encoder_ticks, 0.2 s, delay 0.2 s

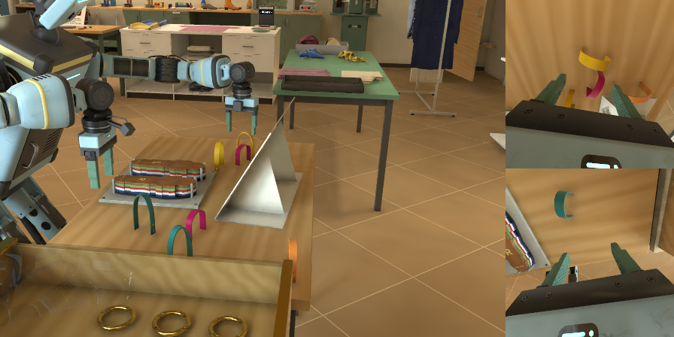R joints 130 74 -99 125 -84 91 -129, 400 -342 164, 0 0 -100, 0 -100 0, 76. L joints 107 31 -73 56 77 -95 99, 655 303 111, 0 -1 -100, 97 -24 0, 84. Torso joints 405. Base. Camera 902 -1458 636, -11 93 -35, 99 12 2
3531,2885,926,3469,1090,3086,579,76,3269,2398,1219,2682,2922,963,3174,84,405,0,0,2048

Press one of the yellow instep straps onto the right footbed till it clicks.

3531,2886,926,3469,1090,3086,579,76,3234,2385,1219,2592,2903,1018,3089,84,405,0,0,2048
